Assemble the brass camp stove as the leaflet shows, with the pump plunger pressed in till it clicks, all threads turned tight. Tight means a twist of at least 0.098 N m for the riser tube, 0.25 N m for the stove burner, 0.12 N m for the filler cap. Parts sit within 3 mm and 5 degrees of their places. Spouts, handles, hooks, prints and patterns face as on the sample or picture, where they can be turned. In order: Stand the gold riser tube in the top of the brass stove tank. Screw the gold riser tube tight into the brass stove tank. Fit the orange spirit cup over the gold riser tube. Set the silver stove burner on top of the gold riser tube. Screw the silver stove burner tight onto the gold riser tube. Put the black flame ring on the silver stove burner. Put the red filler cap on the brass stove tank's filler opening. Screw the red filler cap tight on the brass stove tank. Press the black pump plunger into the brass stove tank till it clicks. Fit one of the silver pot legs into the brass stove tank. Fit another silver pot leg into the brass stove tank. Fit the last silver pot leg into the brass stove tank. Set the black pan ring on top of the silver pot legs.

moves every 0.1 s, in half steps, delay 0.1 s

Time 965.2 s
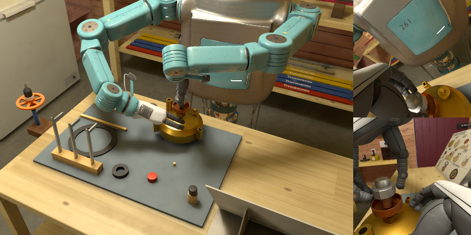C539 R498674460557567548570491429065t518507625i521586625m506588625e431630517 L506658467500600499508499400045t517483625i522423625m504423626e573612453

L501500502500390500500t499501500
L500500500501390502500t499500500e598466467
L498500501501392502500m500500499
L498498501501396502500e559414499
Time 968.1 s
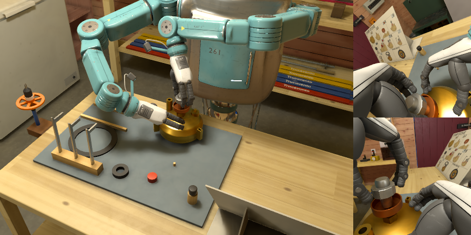C539 R498675460557566548570491429065t518507625i521586625m506588624e431630517 L505658467500600500466500594040t515481625i521426625m504426625e562599462

L500502500500564500500t500495499i500504500m500504500
L500500500500590500500t500495499i500504500m500504500e560500456
L503500501500602500500t500501500i500504500m500504500e575520446
L503500501500606500500t499500500i501500500m501500500e584538445
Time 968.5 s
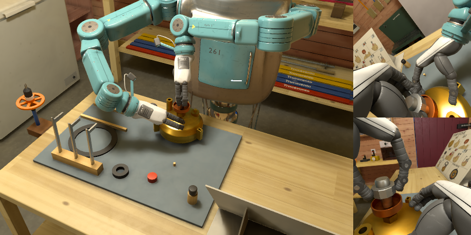C539 R498675460557566548570491429065t518507625i521586625m506588624e430630517 L505658467500600500514500599035t516478624i521429625m504429625e573600454

L503500501500606500500t499494499i500502499m500500499
L503502501502606499500t499488498i500505499m500501499
L502502499502606499500t499487497i499507498m500503499
L502500499503606501500e572520479
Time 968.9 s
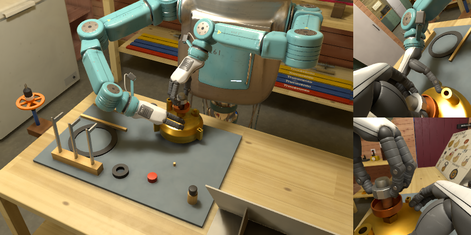C539 R499675460557567548570491429065t518507625i521586625m506588624e430630517 L506658468501600500584499554033t517477624i521430625m504429625e591605446

L502500499501600502500i500508499m500504500
L501500497501594502500
L501500497501592502500m500504499
L499500496503592501500
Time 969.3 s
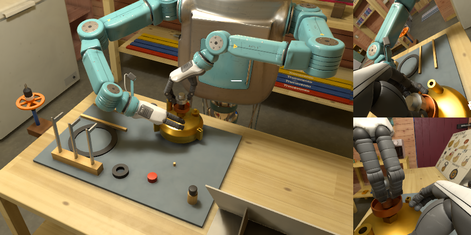C539 R499675460557567548570491429065t518507625i521586625m506588624e430630517 L506658468500600499599500487033t517477624i521430626m504429625e599610444

L499502496502596499500
L499502496502600499500e452532510
L499500496502604499500
L499500496502606499500e415512527
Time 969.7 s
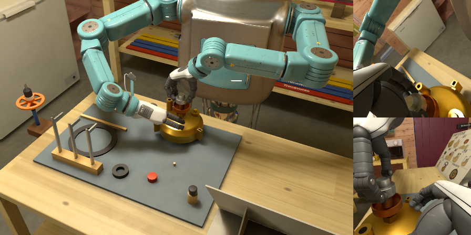C539 R499674460557567548570491429065t518507625i521586625m506588624e430630517 L507658467500600499566499425033t517477624i522430626m504429625e590617446

L499502496502608499500e404488536
L498500497500608500500e396472546
L498500497500606500500t497489498
L498502497499606498500e394472572
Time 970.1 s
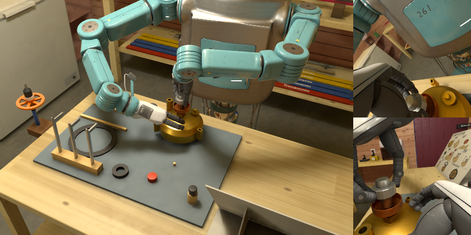C539 R499675460557567548570491429065t518507625i521586625m506588624e430630517 L507658467499600500504500400033t517477624i522430626m504429625e570614455

L497500499499586498500
L497498499499546498500
L497500499
L498500501500502500500
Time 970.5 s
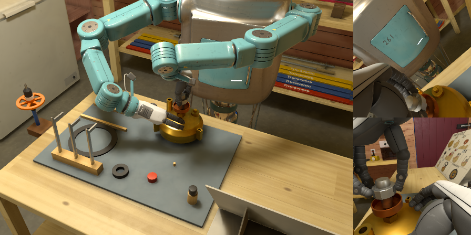C539 R498675460557567548570491429065t518507625i521586625m506588624e430630517 L507658466500600500457500410033t516477624i522430626m504429625e559611463

hold
hold
L497500499500496500500t499491498i499506498
L497500499500492500500t500497500i500502500m500501500
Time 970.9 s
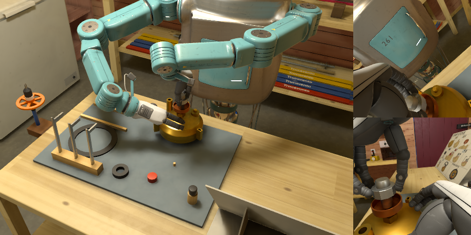C539 R499674460557567548570491429066t518507625i521586625m506588624e430630517 L507658466500600500457500410033t516477624i522430626m504429625e560611463

L498500501500490500500t500501500i500499500m500499500
L498500501502486499500i500499500m500499500
L497500502502466499500t500502500i500498500m500498500e526496478
L497500502500442500500t500502500i500498500m500498500
